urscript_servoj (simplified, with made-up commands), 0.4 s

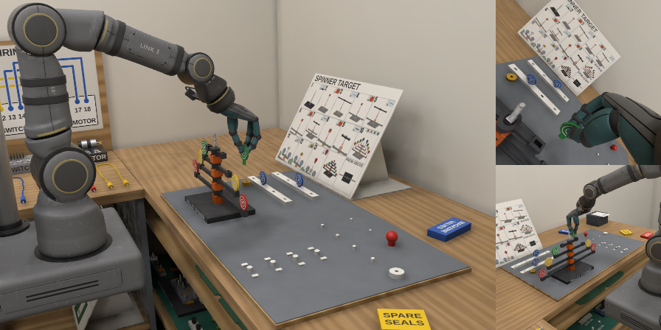R joints -9 -10 -4 124 -9 29 12, 452 35 172, 0 -1 -100, 100 -2 0, 0, tips 12 34 104, 20 45 105, 6 46 105. Torso joints 492. Base. Camera -5 -1045 487, 38 88 -29, 91 -41 -4
servoj([-0.1534, -0.1696, -0.0629, 2.1645, -0.1586, 0.5047, 0.2148])
rq_move(255)
set_thumb([0.012, 0.034, 0.104])
set_index([0.020, 0.045, 0.105])
set_middle([0.006, 0.046, 0.105])
set_torso([0.492])
set_base([0.000, 0.000, 0.0000])

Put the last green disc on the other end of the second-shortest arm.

servoj([-0.1443, -0.3350, -0.0660, 2.2989, -0.1601, 0.5538, 0.2007])
set_thumb([0.014, 0.046, 0.100])
set_index([0.018, 0.038, 0.102])
set_middle([0.005, 0.041, 0.102])
